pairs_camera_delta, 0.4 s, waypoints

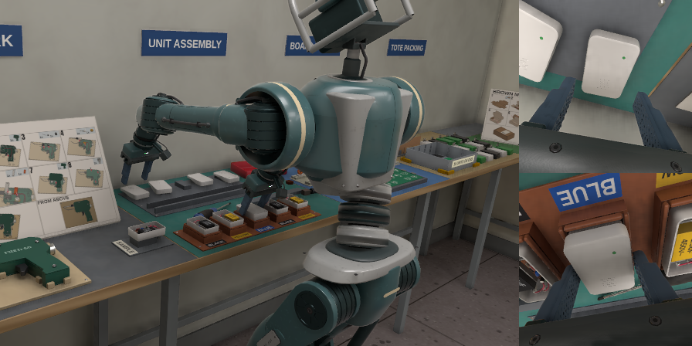R -22 102 1558, -35 76 54, -72 15 -67, 59. L -384 14 1663, -32 82 48, -66 17 -73, 64. Base. Camera 618, 9 -95 -30

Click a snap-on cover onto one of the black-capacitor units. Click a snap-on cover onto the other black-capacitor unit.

R: position x=+1 y=-8 z=-2 rotation rx=-0.2 ry=-0.1 rz=+0.0 grip=+10 | L: position x=+0 y=+1 z=+0 rotation rx=+0.0 ry=+0.0 rz=-0.2 | base forward=+0 left=+0 turn_left=+0.0
